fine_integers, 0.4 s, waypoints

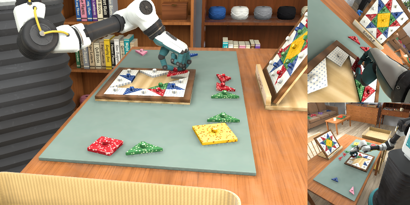R 403 -406 54, 0 0 -100, 81 -58 0, 3, tips 17 34 106, 18 58 108, 7 44 65, -10 42 58, -22 41 52. Base. Camera -206 -1314 414, 46 80 -39, 86 -51 -3
40250,-40557,5419,-27940,-14357,57,259,1749,3363,10608,1843,5814,10812,666,4429,6453,-975,4168,5762,-2160,4104,5193,0,0,0

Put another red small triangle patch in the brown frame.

40927,-38404,5163,-27322,-15581,-64,0,1752,3569,10470,1834,5433,10637,665,4451,6517,-1004,4019,5866,-2133,4106,5179,3,-15,6
